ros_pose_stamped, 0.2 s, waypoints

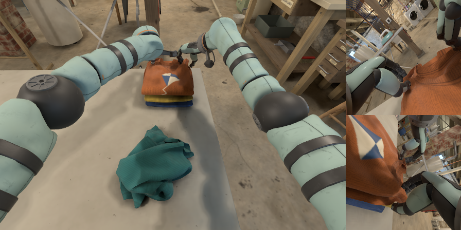R 789 -93 69, 32 -1 -95, 48 86 16, 30, tips 13 18 105, 18 61 105, 4 61 105. L 804 45 67, 25 0 -97, -95 -17 -25, 6, tips 14 -35 100, 18 -51 103, 4 -55 104. Base. Head -3 35. Camera 222 -5 440, 63 -4 -78, -5 -100 1
right_pose: {position: {x: 0.7889, y: -0.0931, z: 0.0687}, orientation: {x: 0.258, y: 0.953, z: 0.039, w: 0.157}}
right_gripper: {position: 0.0300}
right_thumb: {thumb_x: 0.0126, thumb_y: 0.0180, thumb_z: 0.1045}
right_index: {index_x: 0.0178, index_y: 0.0605, index_z: 0.1054}
right_middle: {middle_x: 0.0037, middle_y: 0.0607, middle_z: 0.1055}
left_pose: {position: {x: 0.8042, y: 0.0448, z: 0.0675}, orientation: {x: -0.760, y: 0.637, z: -0.097, w: 0.081}}
left_gripper: {position: 0.0059}
left_thumb: {thumb_x: 0.0138, thumb_y: -0.0349, thumb_z: 0.1004}
left_index: {index_x: 0.0175, index_y: -0.0514, index_z: 0.1035}
left_middle: {middle_x: 0.0036, middle_y: -0.0554, middle_z: 0.1037}
base: {forward: 0.0000, left: 0.0000, turn_left: 0.000}
head: {pan: -0.052, tilt: 0.618}

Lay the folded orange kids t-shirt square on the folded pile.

right_pose: {position: {x: 0.7877, y: -0.0930, z: 0.0686}, orientation: {x: 0.258, y: 0.953, z: 0.039, w: 0.157}}
right_gripper: {position: 0.0302}
right_thumb: {thumb_x: 0.0122, thumb_y: 0.0176, thumb_z: 0.1042}
right_index: {index_x: 0.0178, index_y: 0.0604, index_z: 0.1054}
right_middle: {middle_x: 0.0038, middle_y: 0.0609, middle_z: 0.1057}
left_pose: {position: {x: 0.8041, y: 0.0449, z: 0.0673}, orientation: {x: -0.760, y: 0.637, z: -0.098, w: 0.081}}
left_gripper: {position: 0.0115}
left_thumb: {thumb_x: 0.0128, thumb_y: -0.0298, thumb_z: 0.1035}
left_index: {index_x: 0.0175, index_y: -0.0529, index_z: 0.1042}
left_middle: {middle_x: 0.0036, middle_y: -0.0554, middle_z: 0.1046}
